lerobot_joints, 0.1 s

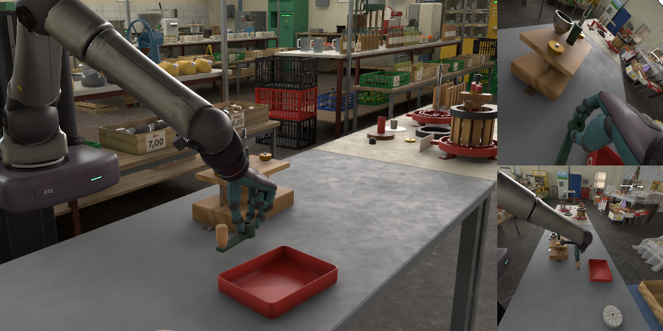R joints 16 48 32 86 17 49 -96, 557 156 55, 0 -1 -100, -1 100 -1, 21, tips 15 27 124, 25 62 126, 6 64 125, -10 42 56, -22 42 51. Torso joints 597. Base. Camera 1155 -554 446, -62 74 -28, 77 64 -1
{"j1.pos": 16.5, "j2.pos": 48.2, "j3.pos": 32.4, "j4.pos": 85.6, "j5.pos": 17.5, "j6.pos": 48.9, "j7.pos": -96.3, "grip.pos": 22, "thumb_x.pos": 15.1, "thumb_y.pos": 27.0, "thumb_z.pos": 124.1, "index_x.pos": 24.7, "index_y.pos": 62.5, "index_z.pos": 125.5, "middle_x.pos": 6.1, "middle_y.pos": 64.2, "middle_z.pos": 125.1, "ring_x.pos": -10.4, "ring_y.pos": 42.3, "ring_z.pos": 56.1, "little_x.pos": -22.0, "little_y.pos": 42.1, "little_z.pos": 50.7, "t1.pos": 597.3, "forward.pos": 0.0, "left.pos": 0.0, "turn_left.pos": 0.0}

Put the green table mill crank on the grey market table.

{"j1.pos": 16.3, "j2.pos": 50.8, "j3.pos": 31.9, "j4.pos": 86.0, "j5.pos": 17.2, "j6.pos": 45.8, "j7.pos": -97.8, "grip.pos": 7, "thumb_x.pos": 17.2, "thumb_y.pos": 54.2, "thumb_z.pos": 114.3, "index_x.pos": 21.7, "index_y.pos": 48.8, "index_z.pos": 121.0, "middle_x.pos": 5.7, "middle_y.pos": 52.3, "middle_z.pos": 120.4, "ring_x.pos": -10.6, "ring_y.pos": 42.5, "ring_z.pos": 56.0, "little_x.pos": -21.4, "little_y.pos": 41.7, "little_z.pos": 50.9, "t1.pos": 597.4, "forward.pos": -0.1, "left.pos": -0.1, "turn_left.pos": 0.0}
